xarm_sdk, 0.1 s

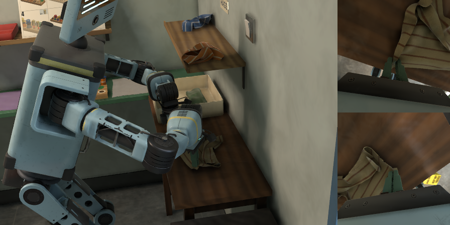R 471 -145 42, 2 -1 -100, -54 -84 -1, 2. L 423 62 47, 7 1 -100, 17 -99 0, 12. Base. Camera 252 -1578 994, 8 89 -45, 99 -13 -8
right.set_servo_cartesian([470.6, -145.2, 42.4, -179.7, -1.1, -32.7])
right.set_gripper_position(14)
left.set_servo_cartesian([422.8, 62.4, 47.0, -179.9, -3.8, 9.9])
left.set_gripper_position(90)
base.move(0.0, 0.0, 0.0)

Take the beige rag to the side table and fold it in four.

right.set_servo_cartesian([457.9, -144.2, 62.8, -179.6, -2.2, -33.4])
right.set_gripper_position(11)
left.set_servo_cartesian([417.9, 64.4, 67.0, -179.9, -5.2, 9.1])
left.set_gripper_position(49)
base.move(0.0, -0.1, 0.0)
